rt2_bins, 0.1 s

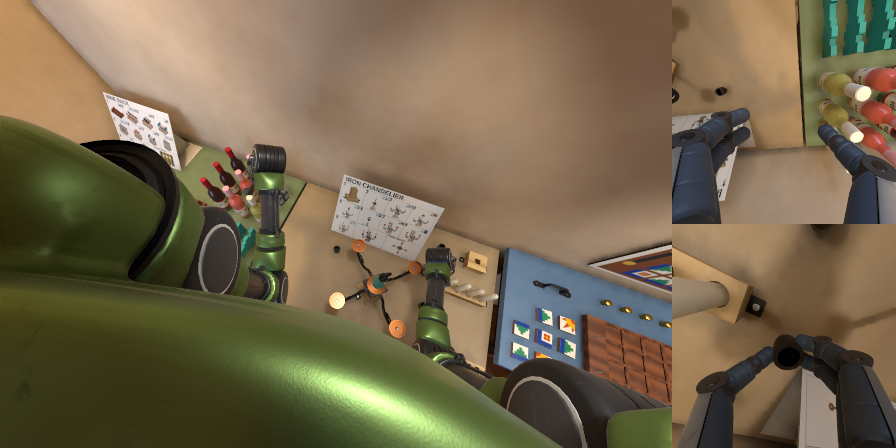R 447 -263 858, -4 7 -100, -52 85 8, 21, tips 0 -17 144, 12 20 146, -12 21 146. L 403 399 1141, -1 -4 -100, 21 98 -4, 75, tips 0 47 145, 12 -45 147, -12 -45 147. Base. Camera 89 23 1828, 39 16 -91, 38 -92 0

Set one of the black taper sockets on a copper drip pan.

0 135 132 143 128 128 141 243 128 128 128 128 128 128 128 128 128 128 128 128 128 128 128 104 128 128 128 128 128 128 128 128 128 128 128 128
